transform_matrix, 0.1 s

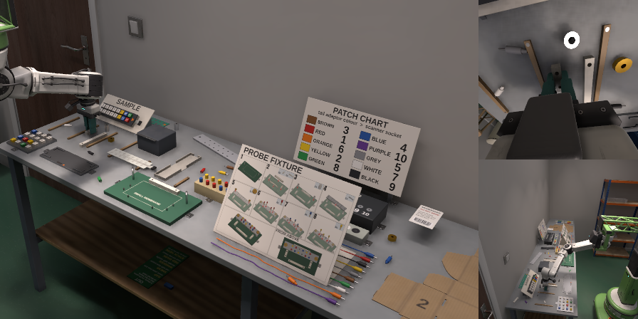R 876 255 22, 0 0 -100, 1 -100 0, 15. Base. Camera -488 -1485 1079, 72 50 -49, 58 -81 3
matrix: 1.000 0.012 0.001 0.876 0.012 -1.000 -0.001 0.255 0.001 0.001 -1.000 0.022; gripper: 0.015
base: 0.000 0.000 0.000

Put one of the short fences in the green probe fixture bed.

matrix: 1.000 0.012 0.001 0.876 0.012 -1.000 0.000 0.254 0.001 0.000 -1.000 0.069; gripper: 0.007
